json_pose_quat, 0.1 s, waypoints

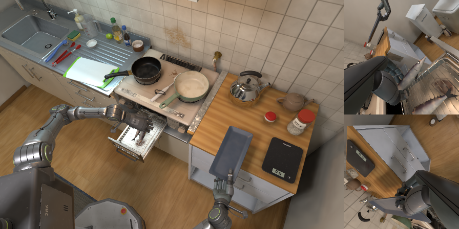R 856 60 269, 50 86 12, 14 6 -99, 1, tips 20 43 147, 30 61 149, 5 62 149, -15 61 144, -32 60 130. L 500 493 154, 24 30 -92, -77 64 1, 30, tips 18 -32 148, 25 -81 149, 5 -79 149, -15 -75 145, -32 -78 130. Camera 558 -177 1331, 9 52 -85, 96 -27 -6
{"right": {"position": [0.856, 0.060, 0.269], "rotation": [0.713, -0.647, 0.141, -0.229], "gripper": 0.001, "thumb": [0.020, 0.043, 0.147], "index": [0.030, 0.061, 0.149], "middle": [0.005, 0.062, 0.149], "ring": [-0.015, 0.061, 0.144], "little": [-0.032, 0.060, 0.130]}, "left": {"position": [0.500, 0.493, 0.154], "rotation": [0.178, -0.413, 0.889, 0.088], "gripper": 0.030, "thumb": [0.018, -0.032, 0.148], "index": [0.025, -0.081, 0.149], "middle": [0.005, -0.079, 0.149], "ring": [-0.015, -0.075, 0.145], "little": [-0.032, -0.078, 0.130]}}

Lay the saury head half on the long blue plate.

{"right": {"position": [0.856, 0.059, 0.270], "rotation": [0.713, -0.648, 0.143, -0.229], "gripper": 0.000, "thumb": [0.020, 0.066, 0.139], "index": [0.024, 0.041, 0.139], "middle": [0.005, 0.057, 0.146], "ring": [-0.014, 0.054, 0.141], "little": [-0.031, 0.059, 0.130]}, "left": {"position": [0.496, 0.490, 0.161], "rotation": [0.176, -0.413, 0.889, 0.088], "gripper": 0.015, "thumb": [0.019, -0.043, 0.145], "index": [0.025, -0.076, 0.148], "middle": [0.005, -0.075, 0.147], "ring": [-0.015, -0.076, 0.145]}}
